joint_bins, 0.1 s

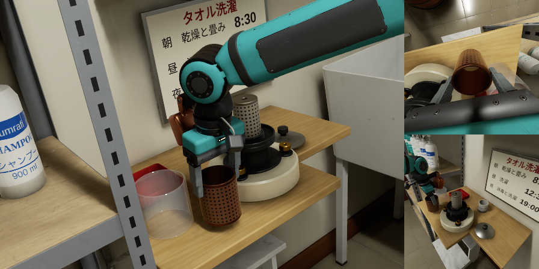R joints -24 0 108 -5 64 30, 633 232 102, 16 -1 -99, 8 100 0, 78. Camera 59 667 518, 74 -54 -40, -64 -75 -16

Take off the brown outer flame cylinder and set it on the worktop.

128 128 128 128 128 128 155
